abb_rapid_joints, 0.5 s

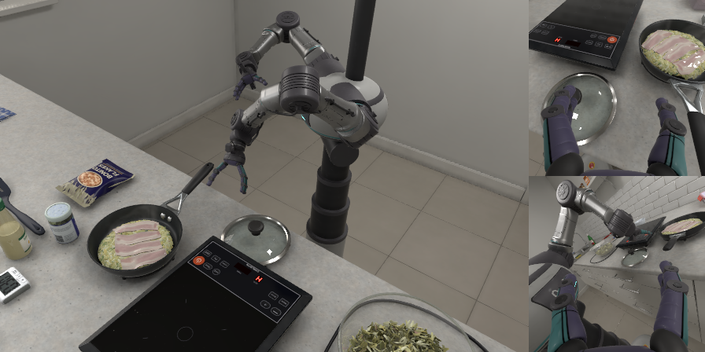R joints 142 67 29 126 24 -43 -1, 269 -92 221, 2 100 -7, 91 -5 -41, 83, tips 0 -50 96, 8 49 97, -8 49 97. L joints 137 21 30 116 81 80 46, 365 255 132, 35 70 -62, 86 -50 -8, 83, tips 0 48 96, 8 -47 96, -8 -47 97. Torso joints 359. Camera 377 1081 797, -10 -78 -61, -99 12 1
T_ROB_R: MoveAbsJ [141.7,66.7,29.0,125.7,24.4,-43.2,-0.8], vmax, fine, tool0;
T_ROB_R: g_MoveTo 83.2;
T_ROB_R: Set_thumb [0.0,-49.8,96.1];
T_ROB_R: Set_index [7.6,49.0,96.9];
T_ROB_R: Set_middle [-7.6,49.0,96.9];
T_ROB_L: MoveAbsJ [136.7,21.0,29.7,115.9,81.2,79.6,45.7], vmax, fine, tool0;
T_ROB_L: g_MoveTo 83.2;
T_ROB_L: Set_thumb [0.0,47.9,96.1];
T_ROB_L: Set_index [7.6,-47.4,96.5];
T_ROB_L: Set_middle [-7.6,-47.3,96.7];
Set_torso [358.7];

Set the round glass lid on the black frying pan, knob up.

T_ROB_L: MoveAbsJ [143.2,31.7,19.4,131.7,76.1,81.9,62.3], vmax, fine, tool0;
T_ROB_L: Set_thumb [0.0,47.0,96.1];
T_ROB_L: Set_index [7.6,-47.1,96.5];
T_ROB_L: Set_middle [-7.6,-47.2,96.7];
